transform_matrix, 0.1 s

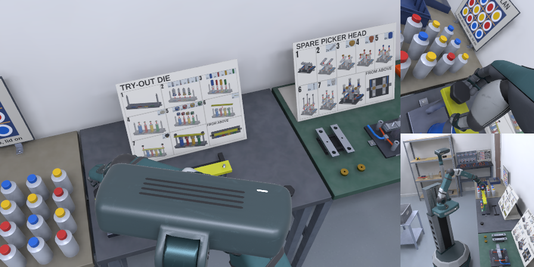R 197 597 186, 1 0 -100, 24 97 0, 51, tips 15 16 124, 23 85 125, 4 80 126. Base. Camera -201 78 1166, 56 30 -77, 46 -89 -1
matrix: -0.971 0.241 0.007 0.197 0.241 0.971 -0.001 0.597 -0.007 0.001 -1.000 0.186; gripper: 0.051; thumb: 0.015 0.016 0.124; index: 0.023 0.085 0.125; middle: 0.004 0.080 0.126
base: 0.000 0.000 0.000

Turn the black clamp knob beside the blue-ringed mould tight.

matrix: -0.962 0.274 0.007 0.220 0.274 0.962 -0.003 0.611 -0.007 -0.001 -1.000 0.186; gripper: 0.046; thumb: 0.016 0.016 0.124; index: 0.021 0.078 0.125; middle: 0.003 0.076 0.125
base: 0.000 0.000 -0.002
